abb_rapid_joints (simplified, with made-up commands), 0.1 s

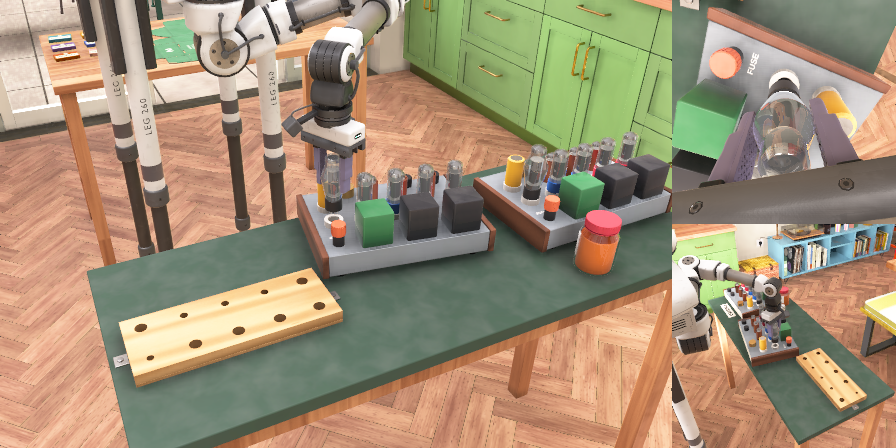R joints -74 107 87 129 75 82 16, 601 51 149, 0 0 -100, -94 -33 0, 44. Torso joints 631. Base. Camera 1504 -473 729, -73 42 -54, 51 86 -1
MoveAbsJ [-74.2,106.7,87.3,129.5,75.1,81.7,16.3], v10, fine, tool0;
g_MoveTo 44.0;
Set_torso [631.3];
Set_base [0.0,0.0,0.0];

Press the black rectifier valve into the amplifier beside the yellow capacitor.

MoveAbsJ [-74.0,105.8,89.6,130.2,77.6,80.2,15.6], v150, fine, tool0;
g_MoveTo 34.0;
Set_base [-0.1,0.0,0.0];
